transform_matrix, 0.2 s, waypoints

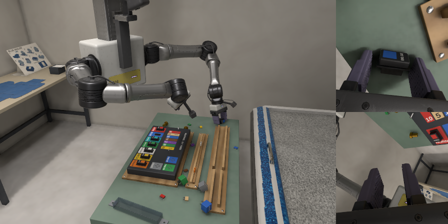R 459 29 227, -48 57 -67, -19 -81 -56, 32. L 469 373 7, 27 -2 -96, -7 -100 0, 58. Base. Camera 1181 -758 705, -64 63 -44, 71 70 -2
right matrix: 0.856 -0.186 -0.482 0.459 0.144 -0.810 0.568 0.029 -0.496 -0.556 -0.667 0.227; gripper: 0.032
left matrix: 0.961 -0.067 0.270 0.469 -0.064 -0.998 -0.021 0.373 0.271 0.003 -0.963 0.007; gripper: 0.058
base: 0.000 0.000 0.000

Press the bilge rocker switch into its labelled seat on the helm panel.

right matrix: 0.857 -0.186 -0.482 0.459 0.144 -0.810 0.569 0.029 -0.496 -0.556 -0.667 0.227
left matrix: 0.960 -0.067 0.270 0.469 -0.063 -0.998 -0.021 0.373 0.271 0.003 -0.963 0.007; gripper: 0.012
